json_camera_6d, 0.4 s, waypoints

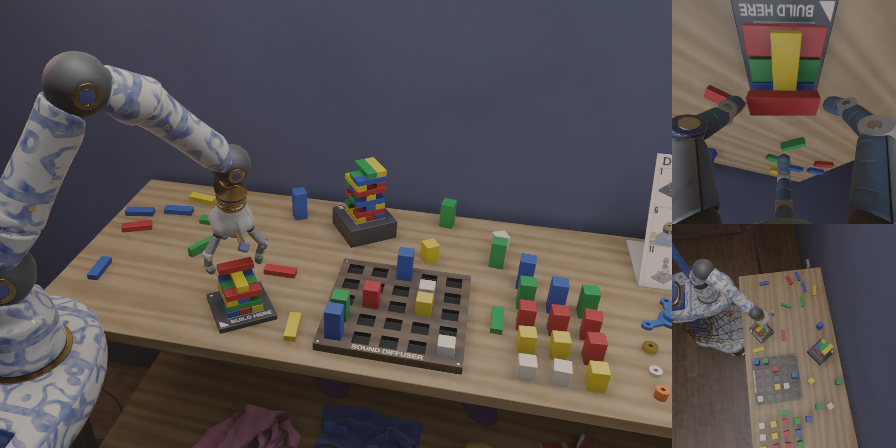R -223 62 1393, -11 69 72, -98 -18 2, 98, tips 0 -58 147, 49 29 147, -49 28 147. Base. Camera 915, 0 -84 -54
{"arm": {"position": [-0.223, 0.062, 1.393], "rotation": [-0.139, 0.703, -0.697, -0.984, -0.176, 0.018], "gripper": 0.098, "thumb": [0.000, -0.058, 0.147], "index": [0.049, 0.029, 0.147], "middle": [-0.049, 0.028, 0.147]}, "base": [0.000, 0.000, 0.000]}

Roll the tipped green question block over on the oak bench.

{"arm": {"position": [-0.230, 0.046, 1.395], "rotation": [-0.112, 0.700, -0.705, -0.988, -0.154, 0.004], "gripper": 0.100, "thumb": [0.000, -0.058, 0.147], "index": [0.049, 0.029, 0.147], "middle": [-0.050, 0.029, 0.147]}, "base": [0.000, 0.000, 0.000]}
